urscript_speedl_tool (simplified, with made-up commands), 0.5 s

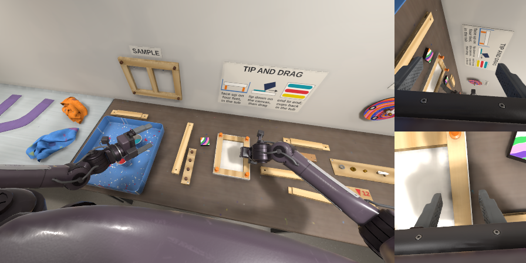R 257 716 355, 8 91 41, 98 0 -19, 54. L -207 564 365, 69 26 67, 18 -97 18, 110. Base. Camera 766, 0 82 57, 100 0 0

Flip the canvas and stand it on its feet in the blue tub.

right: speedl(in_tool([-0.011, 0.000, 0.031, 0.00, 0.00, 0.00]), a=5)
right: rq_move(129)
left: speedl(in_tool([0.000, 0.000, 0.000, 0.00, 0.00, 0.00]), a=5)
left: rq_move(0)
set_base([0.000, 0.000, 0.000])
